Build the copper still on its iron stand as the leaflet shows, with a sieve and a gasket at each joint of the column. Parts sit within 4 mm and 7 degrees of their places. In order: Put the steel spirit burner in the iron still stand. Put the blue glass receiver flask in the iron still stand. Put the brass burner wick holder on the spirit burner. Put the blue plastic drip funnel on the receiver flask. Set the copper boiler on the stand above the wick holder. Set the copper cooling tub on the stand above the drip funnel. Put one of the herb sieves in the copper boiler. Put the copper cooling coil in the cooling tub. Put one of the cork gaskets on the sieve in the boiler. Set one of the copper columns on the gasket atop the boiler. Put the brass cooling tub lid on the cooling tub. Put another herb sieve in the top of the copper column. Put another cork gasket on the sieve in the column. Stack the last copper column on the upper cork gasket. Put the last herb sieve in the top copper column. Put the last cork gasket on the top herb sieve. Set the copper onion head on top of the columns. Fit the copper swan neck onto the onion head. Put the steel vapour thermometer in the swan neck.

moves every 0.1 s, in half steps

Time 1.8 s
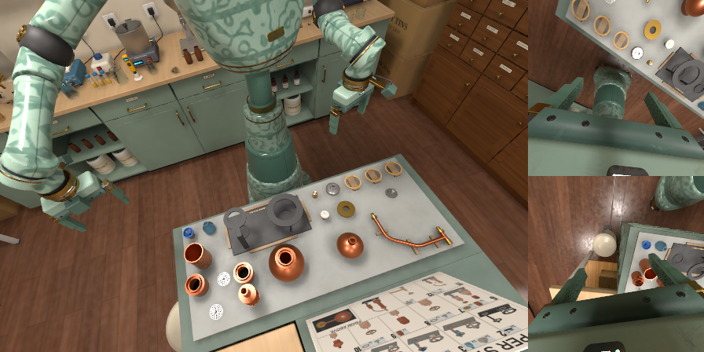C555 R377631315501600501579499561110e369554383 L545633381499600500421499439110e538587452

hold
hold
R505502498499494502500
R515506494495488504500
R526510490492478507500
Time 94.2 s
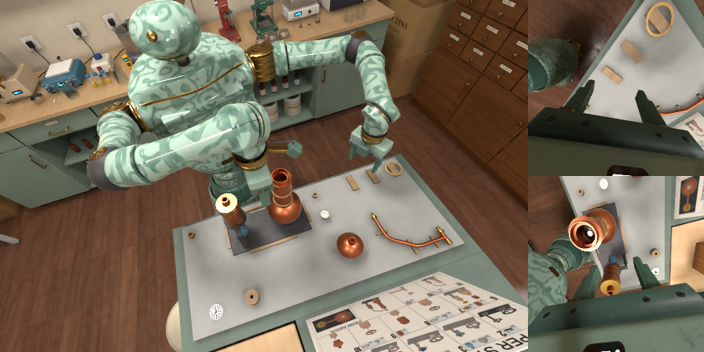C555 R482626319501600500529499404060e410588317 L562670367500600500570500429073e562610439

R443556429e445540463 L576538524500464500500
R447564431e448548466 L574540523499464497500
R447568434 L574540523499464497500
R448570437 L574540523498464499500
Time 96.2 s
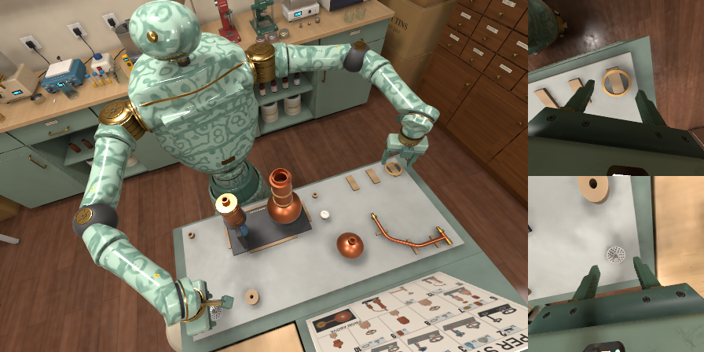C555 R439685263500600500529500404060e381621305 L596688377500600500597500477073e562618439

hold
hold
R502498501
hold
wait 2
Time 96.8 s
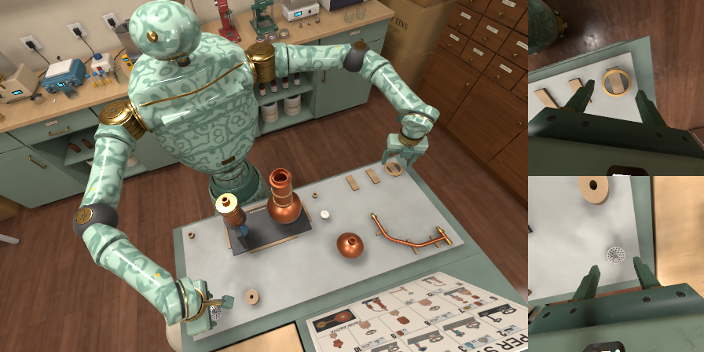C555 R439685263500600499529499404060e381621305 L596688377500600500597500477073e562618439

R500518500503498499472
R499536502
R499540502503498499500
R499530502
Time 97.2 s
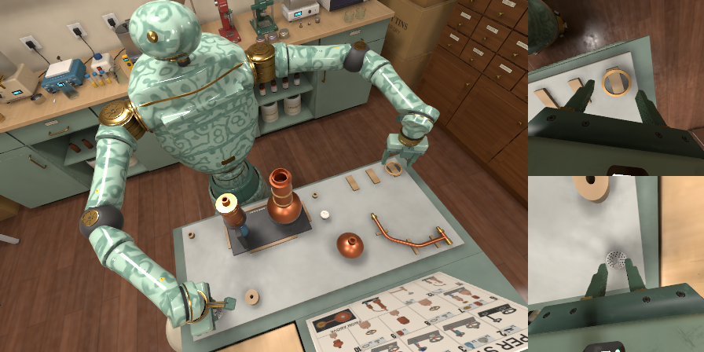C555 R439692263500600501530501405032e382624306 L596688377500600500597500477073e562618439

R500516500
hold
hold
hold
R497498501500500500475
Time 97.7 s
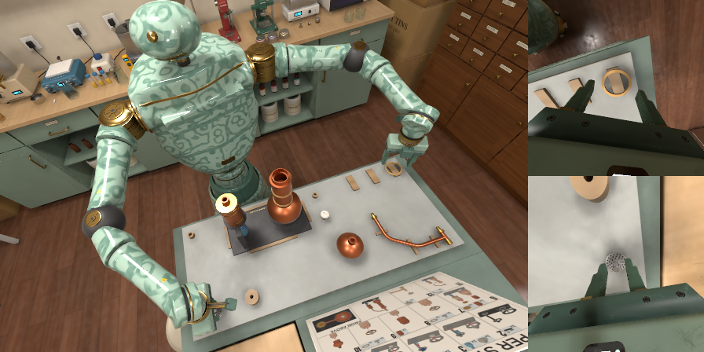C555 R440693263500600501530501405032e383626306 L596688377500600500597500477073e562618439

hold
hold
hold
R502492501
R502482501500500500496
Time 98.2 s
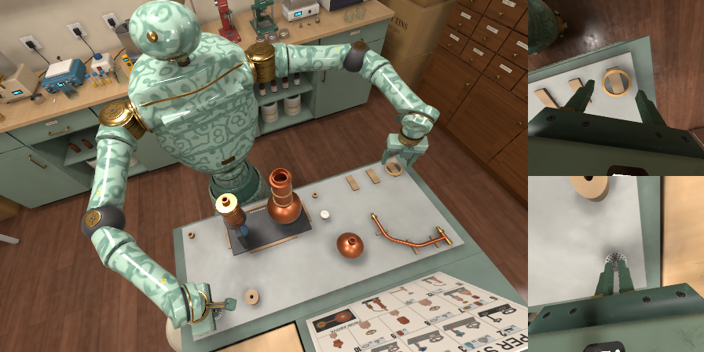C555 R439693263500600501530501405011e383625306 L596688377500600500597500477073e562618439

R505462507
R512440520e490476497
R524422536
R535418549
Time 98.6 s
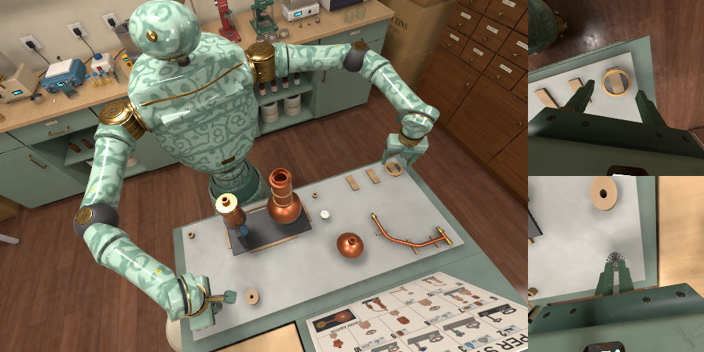C555 R442682266501600501530501405011e381620305 L596688377500600500597500477073e562617439

R541416557
R543416563
R545416564500502500500
R545414564
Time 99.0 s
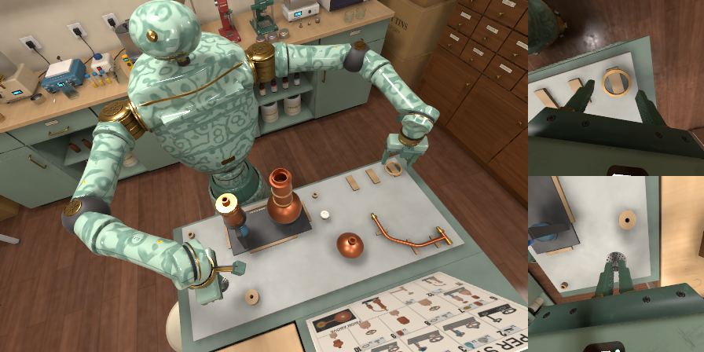C555 R451664279500600501530500405011e383611305 L596688377500600500597500477073e562617439

R545414564
R545416564
R543416563
R543416563
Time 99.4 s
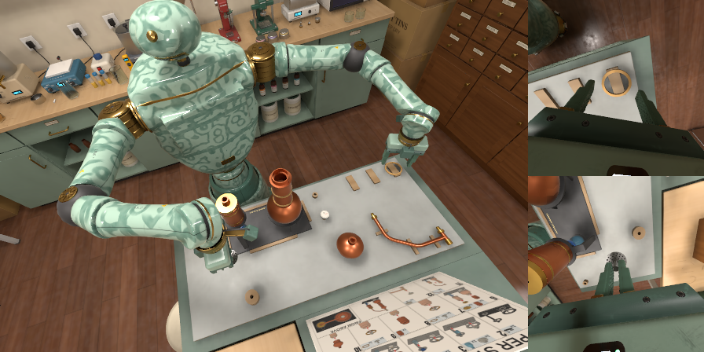C555 R460647292500600501529500404011e389601307 L596688377500600500597500477073e562617439

R543416563500500500500
R545416564e546454521
R545416564e549454523
R545420564
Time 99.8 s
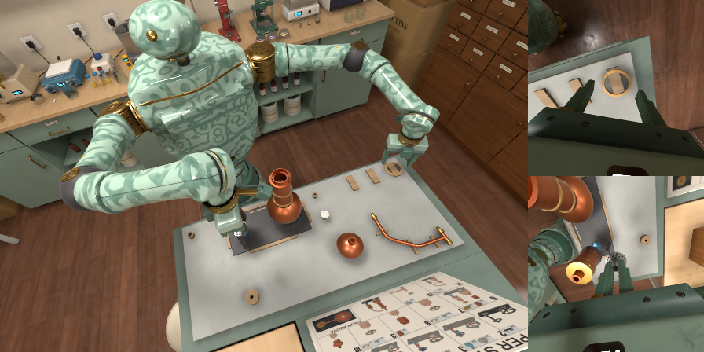C555 R469630305500600500529500404011e398591311 L596688377500600500597500477073e562617439

R547426567
R552440575
R557464582
R562490587497500501500
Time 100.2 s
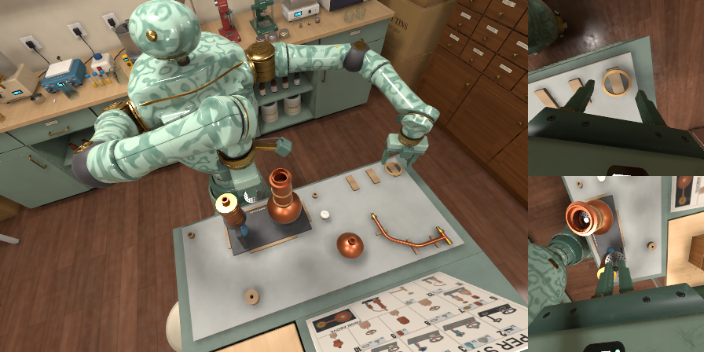C555 R479618320499600500529501404011e409582319 L596688377500600500597500477073e562617439

R557512579
R544524561
R527524538
R509512517 L498498499
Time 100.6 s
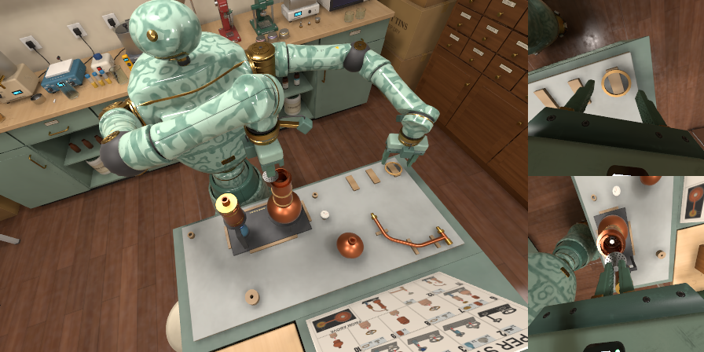C555 R489621333499600499529499404011e419584324 L596688377500600500597500477073e562617439

hold
hold
hold
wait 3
R497500501
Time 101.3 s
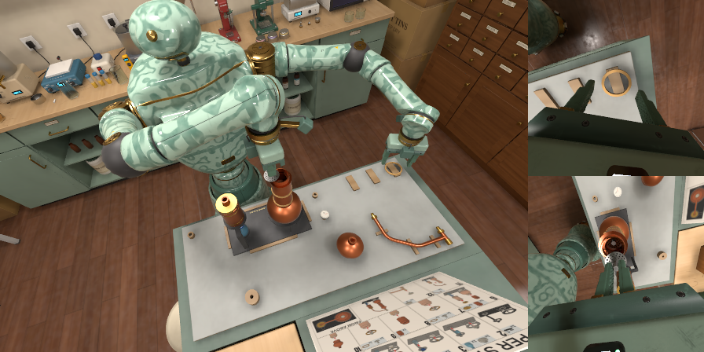C555 R489622334499600499529500404011e419584324 L596688377500600500597500477073e562617439

hold
hold
hold
R518504508503500499500
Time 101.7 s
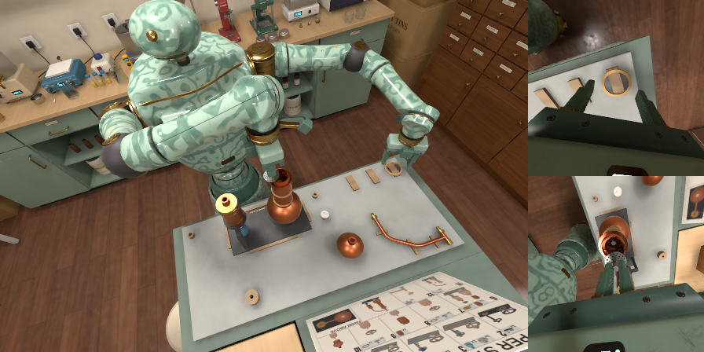C555 R489622334499600499529500404011e419585324 L596688377500600500597500477073e562617439

R536510513 L500502500
R531516510 L500518500
R513520505e513520501 L501534498498502499500
R500524500 L499536497
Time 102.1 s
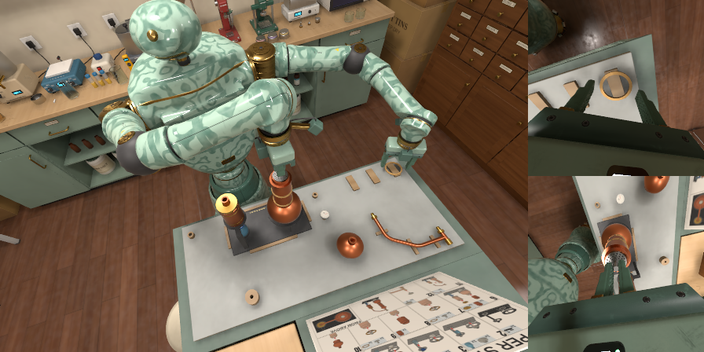C555 R494626336499600501529501404011e424587326 L596693376500600500597500476073e561619438

R497524501 L498526499
R499514502 L499514502
R499504502 L499504502
hold
hold
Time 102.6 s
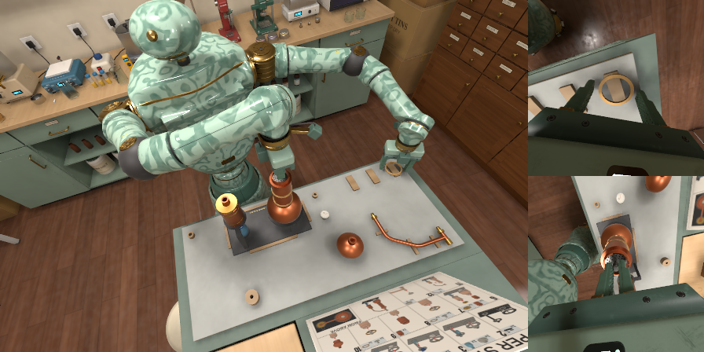C555 R494628336500600501529501404011e424590325 L596696376500600499597500476073e561620438

R500500500500500500511 L500498500500500500484
hold
R499500502
hold
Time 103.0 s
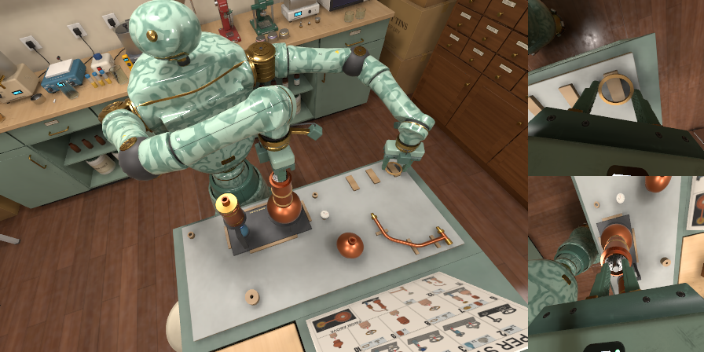C555 R494628336499600501529501404022e424590325 L596696376500600500597500476059e561620438

R497490501 L497492501
R498472499 L497482501
R487460495 L492464498
R467458486 L477444492
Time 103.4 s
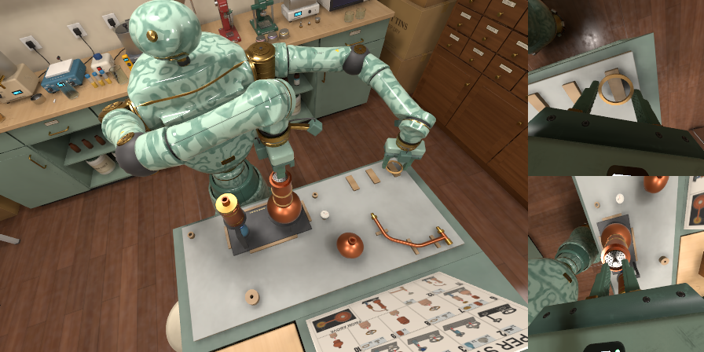C555 R493624335499600501529501404022e423586326 L595692376500600499597500476059e561619438

R440468471 L456430485
R418482459 L436424476
R403492453 L424426472
R399496451e407508453 L421426470
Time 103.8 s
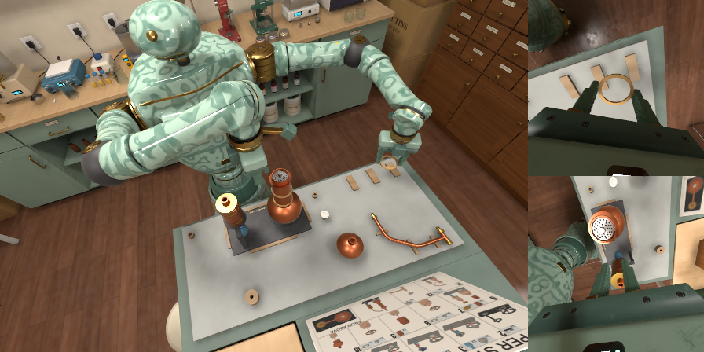C555 R478619327500600500529500404022e409584318 L584677371501600499597499476059e562614441

R401498452 L422428471
R403498453 L422428471
R401496452 L421426470
R400496454 L421426470499500502500e497464473
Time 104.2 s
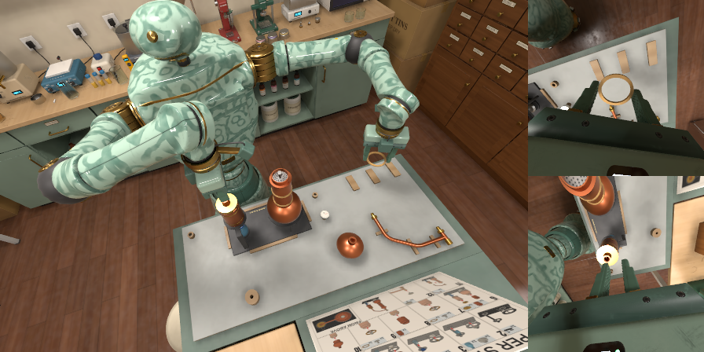C555 R458619317500600500529500404022e389585311 L568663365501600499597499476059e562609438

R401496452 L421426470e496466470
R401496452 L421428470e494468465
R403498453 L422430471
R401498452 L422426471
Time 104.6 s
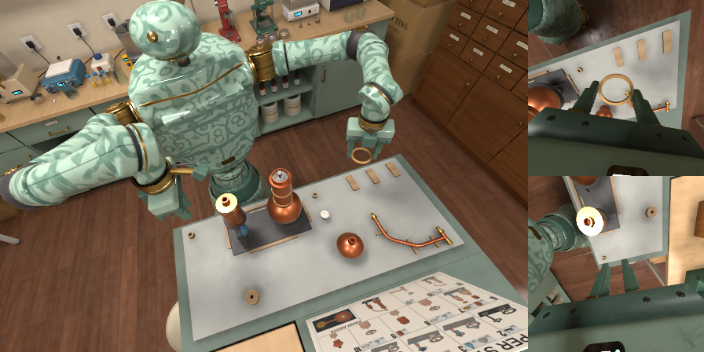C555 R438618306500600500529500404022e369586310 L552647359501600499597499476059e560602431

R401498452 L422426472
R403496453501500503500 L422428472
R412496456 L422428471
R428498465 L422428471
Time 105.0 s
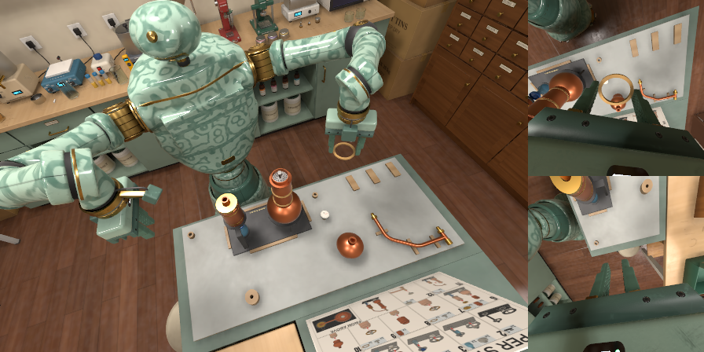C555 R419618296500600501529501404022e352586314 L536633353501600499597499476059e557594421

R453498478 L421430470
R480498491 L416438470
L411452467
L406470464
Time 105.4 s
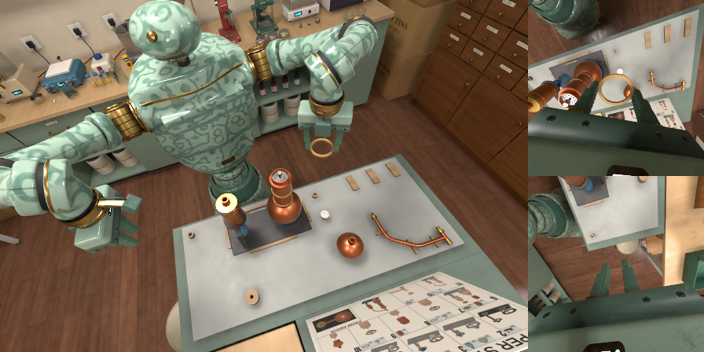C555 R413617293499600501529501404022e348586315 L519620346501600499597499476059e550585409

L402492462498498499500
L400510463
L411522467
L432526474
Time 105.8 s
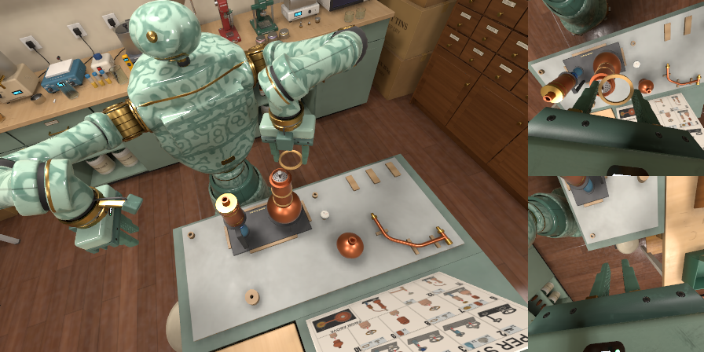C555 R413618293499600501529501404022e348586315 L499620338502600499597498477059e540584395

L459522484
L482512495
hold
hold
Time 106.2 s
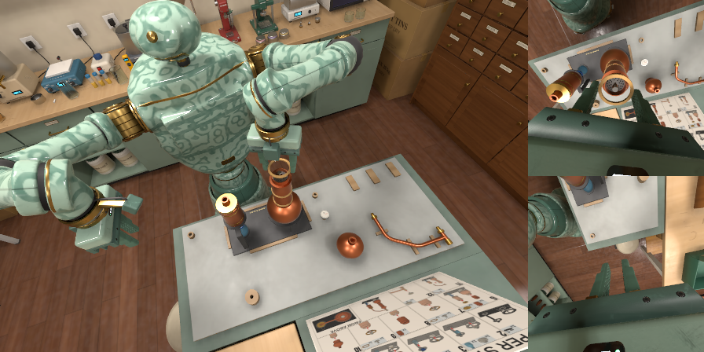C555 R413618293499600501529501404022e348586315 L493624336502600499597498477059e538586391

L499498502499500502500
hold
hold
L500516496
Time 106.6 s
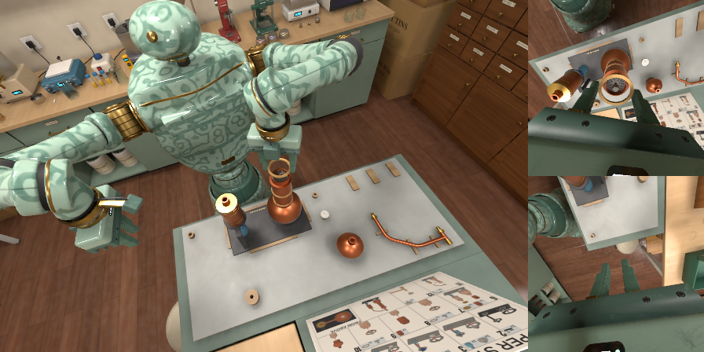C555 R413618293499600501529501404022e348586315 L493623336501600498597499477059e538586391

L499530490
L498532492
L497524496
L499520502498500499500
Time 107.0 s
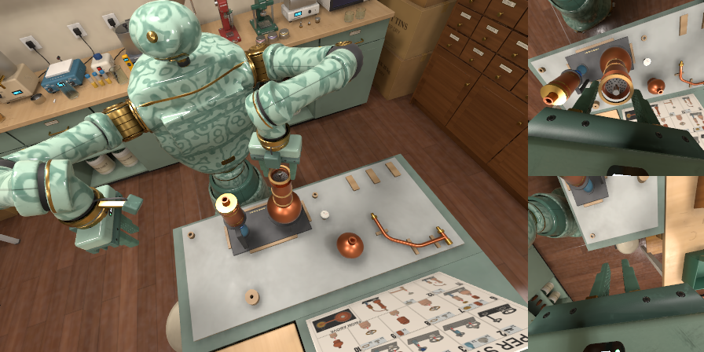C555 R413618293499600501529501404022e348586315 L493629334501600499597499477059e539590389

L501520503
L499514502
hold
hold
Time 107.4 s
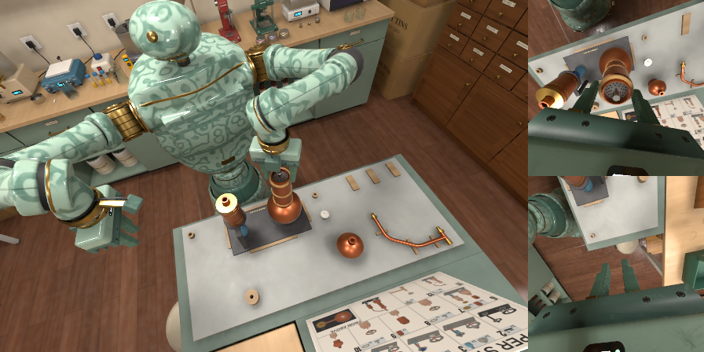C555 R413618293499600501529501404022e348586315 L493632334501600498597498477059e539592389

hold
L500498500500500500513
hold
L499500502
hold
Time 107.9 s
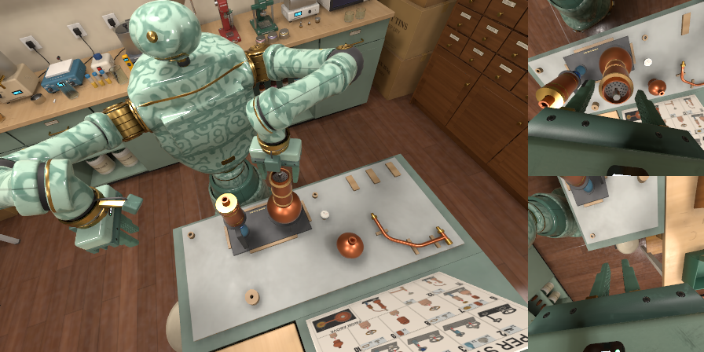C555 R413618293499600501529501404022e348586315 L493632334501600498597498477072e539592389

L501482503
L502452501
L506442490
L519458470
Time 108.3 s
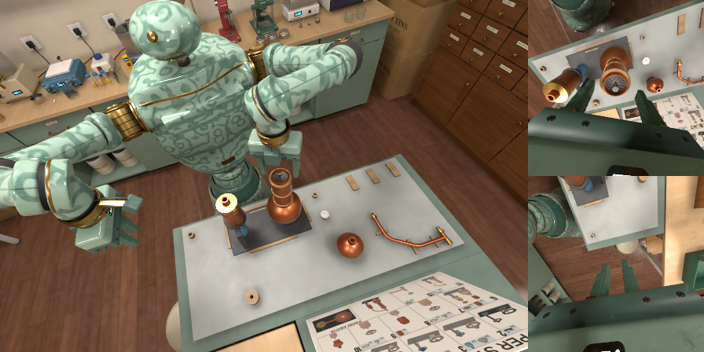C555 R413617293499600501529501404022e348586315 L494625334501600498597498477072e538587390

L536488447
L550516431
R500500500 L558536425
L563548428500500500500e482532467
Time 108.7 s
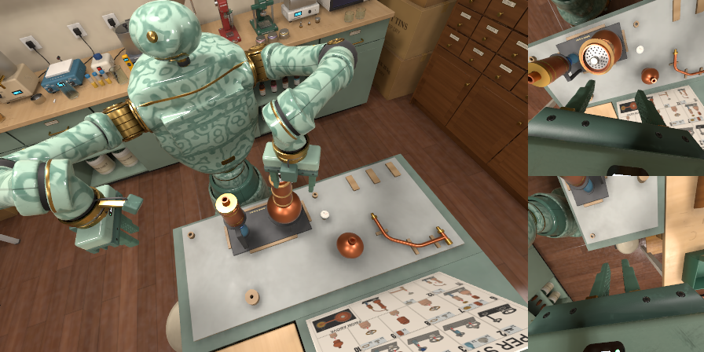C555 R413618293499600501529501404022e348586315 L503627321501600499597499477072e533586386

L564556437e485540469
L568566448500500500500
L568572460
L567578471
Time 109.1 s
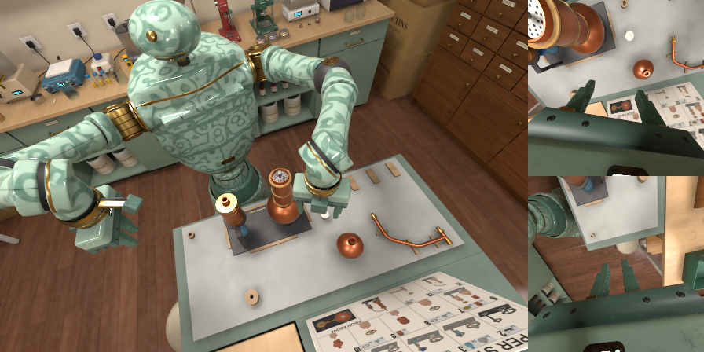C555 R413618293499600501529501404022e348586315 L517639309500600499597500477072e531595380

L569584479
L568584485500500500500
L568586490
L567586491
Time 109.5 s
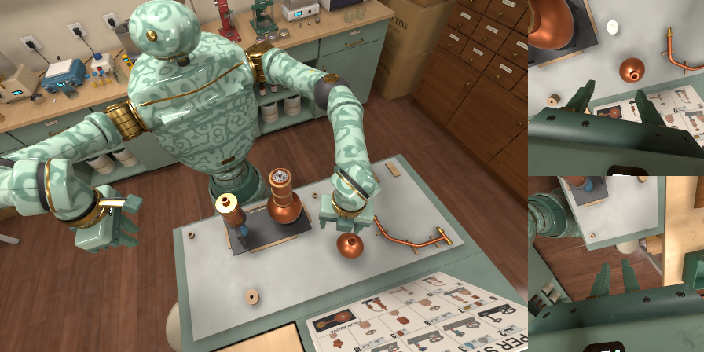C555 R413618293499600501529501404022e348586315 L530656306499600500597501477072e531604378

L558578494
L546562496
L530540496
L513518498501500498500
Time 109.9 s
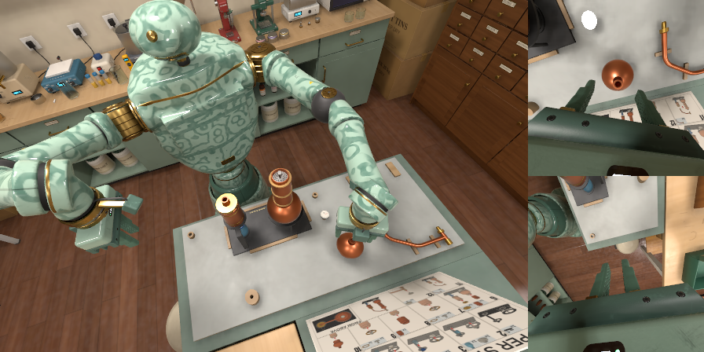C555 R413618293499600501529501404022e348586315 L540669304499600500597501477072e529612376

hold
hold
hold
hold
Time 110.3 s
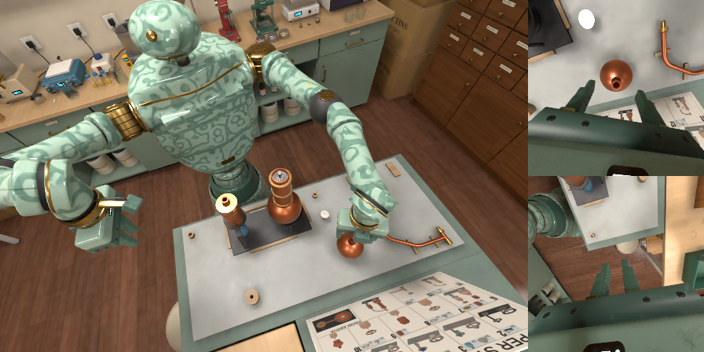C555 R413618293499600501529501404022e348586315 L541670304500600500597500477072e528612376

hold
L502500501
hold
hold
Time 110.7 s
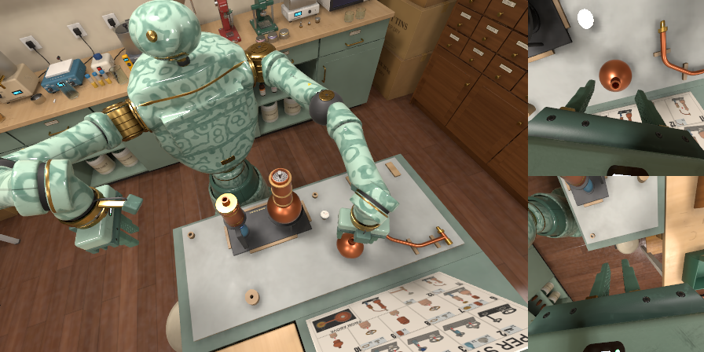C555 R413618293499600501529501404022e348586315 L541670304500600500597500477072e528612376

hold
L500518500500502500470
L500534500
L498538499
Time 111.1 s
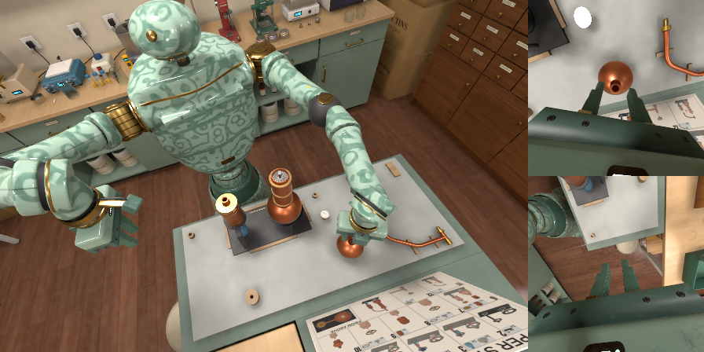C555 R413618293499600501529501404022e348586315 L541675304500600500597500476042e527614375

L500528500
L500514500
L499504502
hold
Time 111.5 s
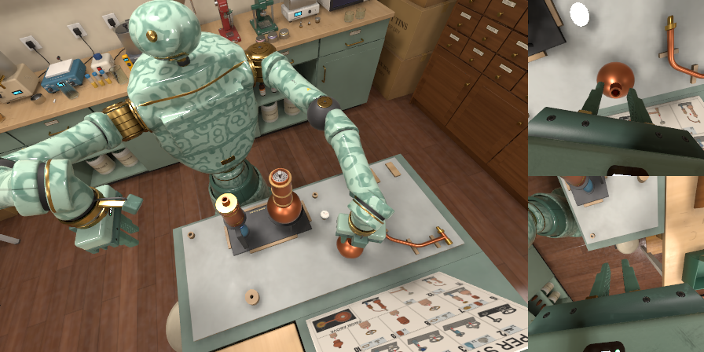C555 R413618293499600501529501404022e348586315 L541678304500600500597500476042e527616375

hold
L500500500502500501467
hold
L499498502500500500500
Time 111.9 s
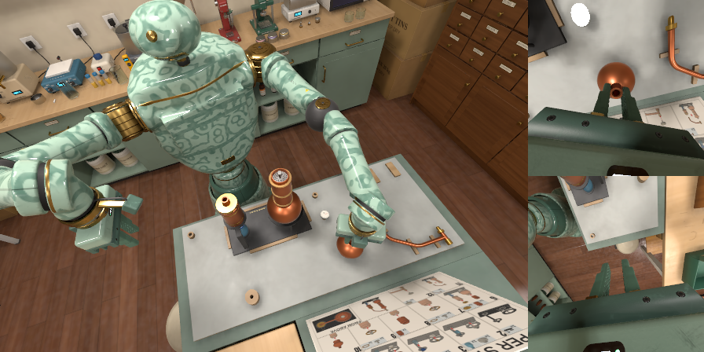C555 R413618293499600501529501404022e348586315 L541678304499600501597501476020e525617374

L502498501
L502496501
L500486500
L498472503
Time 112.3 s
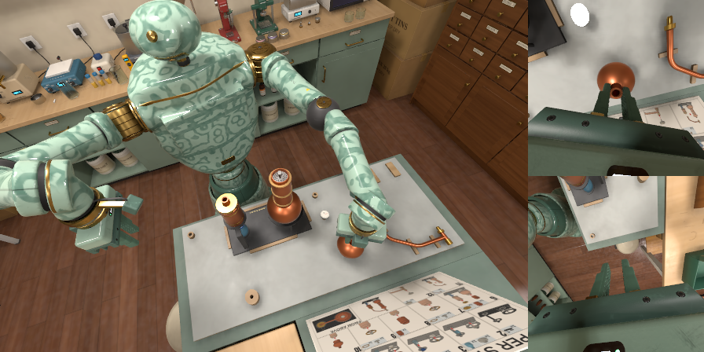C555 R413618293499600501529501404022e348586315 L541677304500600501597501476020e526616374

L492446514
L483426530
L471414548
L462412564499500502500
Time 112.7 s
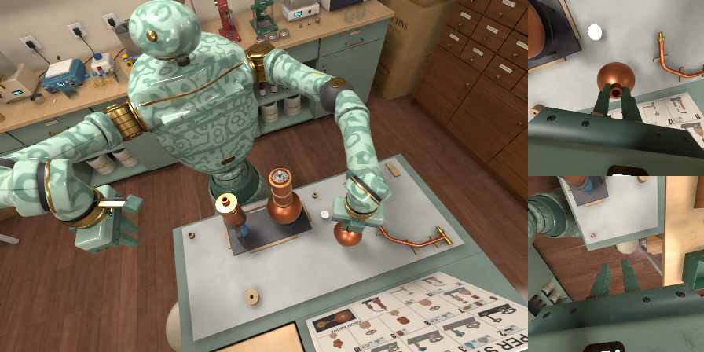C555 R413618293499600501529501404022e348586315 L537662311500600500597500476020e535608382

L458414571
L457414572e544460557
L457414570
L457414570
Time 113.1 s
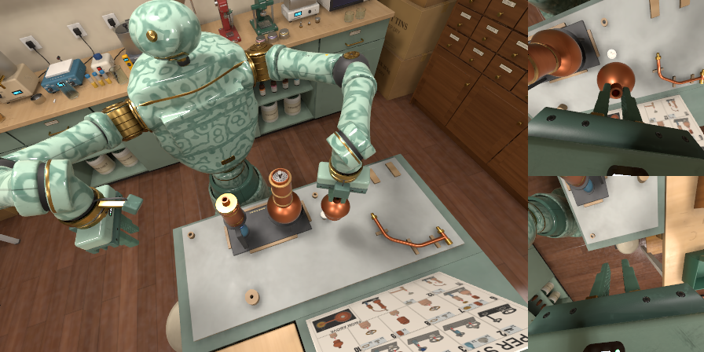C555 R413618293499600501529501404022e348586315 L528645325500600500597500476020e545599394

L458414571
L458414568500500500500
L454414566
L450414561
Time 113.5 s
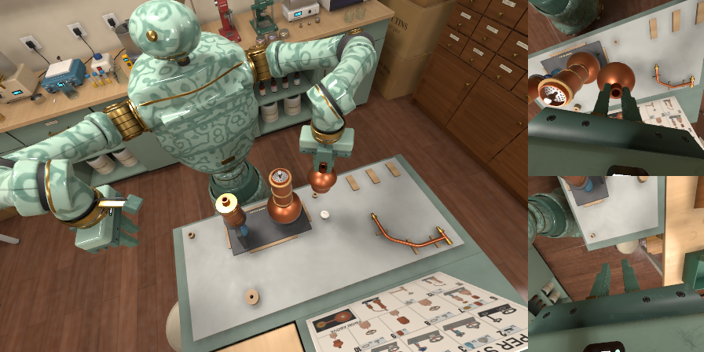C555 R413618293499600501529501404022e348586315 L520628339500600499597499476020e549590403

L442412555
L434412548
L426414539
L421420527499500502500
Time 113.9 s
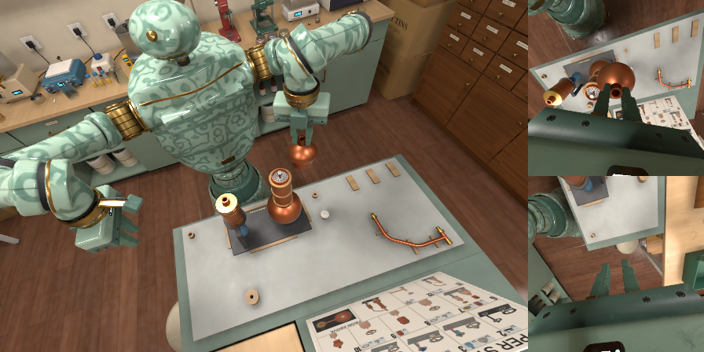C555 R413618293499600501529501404022e348586315 L506611347500600500597500477020e546580405

L429434516
L445450508
L469472503
hold
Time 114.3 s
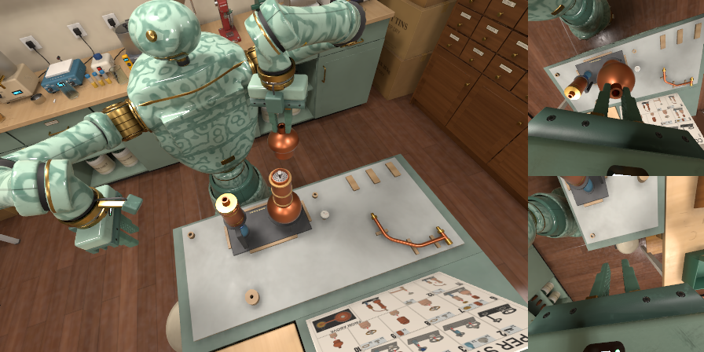C555 R413618293499600501529501404022e348586315 L497603349500600499597500477020e540573402

hold
hold
L493500480501500498500
L486502456
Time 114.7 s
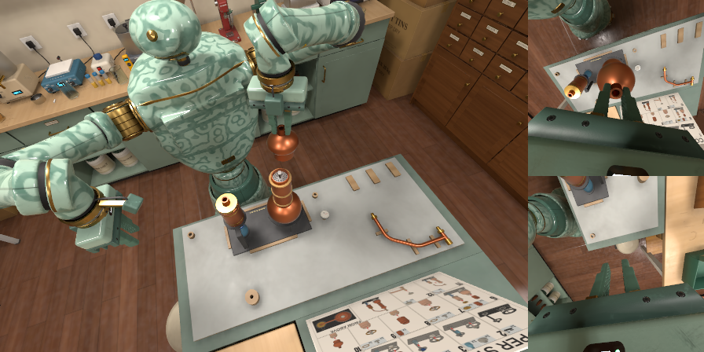C555 R413617293499600500529501404022e348586315 L496603346500600500597500477020e539573401

L481502439504500497500
L484506438
L489514455
L495524476500500500500
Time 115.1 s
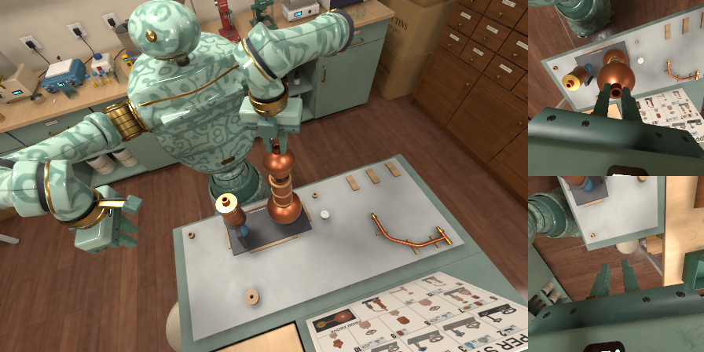C555 R413618293499600501529501404022e348586315 L493606335501600502597499477020e531572392

L499526493
L498522499
L499520502
L499518502e508520493
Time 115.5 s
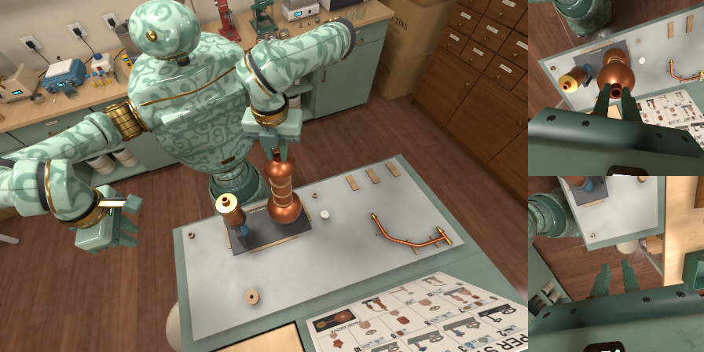C555 R413618293499600501529501404022e348586315 L493611334501600502597500477020e532576391

hold
L500502500
hold
L499498502
hold
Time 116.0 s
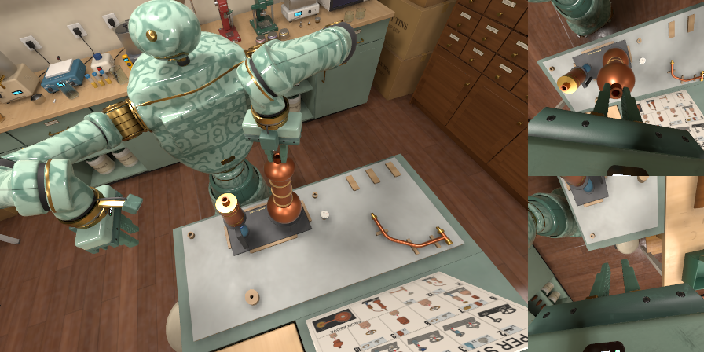C555 R413618293499600501529501404022e348586315 L493612334501600502597500477020e533578390

hold
L499500502500500500516
hold
hold
